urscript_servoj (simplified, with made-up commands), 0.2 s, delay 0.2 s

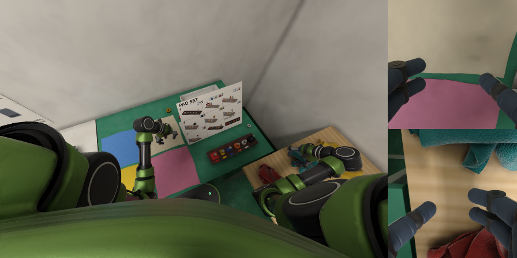R joints 56 9 104 43 -111 102, 371 -530 882, 0 0 -100, -78 -62 0, 34, tips 0 -26 145, 12 25 146, -12 25 146. L joints 12 -13 127 39 -98 117, 390 212 877, 0 -1 -100, 46 -89 1, 57, tips 0 38 146, 12 -37 147, -12 -37 146. Torso joints 628. Base. Head 8 62. Camera 95 8 1615, 47 7 -88, 14 -99 0
right: servoj([0.9840, 0.1533, 1.8234, 0.7576, -1.9331, 1.7791])
right: rq_move(186)
right: set_thumb([0.000, -0.026, 0.145])
right: set_index([0.012, 0.025, 0.146])
right: set_middle([-0.012, 0.025, 0.146])
left: servoj([0.2019, -0.2243, 2.2093, 0.6811, -1.7160, 2.0473])
left: rq_move(139)
left: set_thumb([0.000, 0.038, 0.146])
left: set_index([0.012, -0.037, 0.147])
left: set_middle([-0.012, -0.037, 0.146])
set_torso([0.628])
set_base([0.000, 0.000, 0.0000])
set_head([0.1394, 1.0806])

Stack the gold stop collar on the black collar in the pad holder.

right: servoj([0.9848, 0.1526, 1.8247, 0.7578, -1.9339, 1.7789])
right: rq_move(185)
right: set_index([0.012, 0.026, 0.147])
left: servoj([0.2918, 0.0309, 1.9496, 0.7132, -1.7871, 1.9424])
left: rq_move(138)
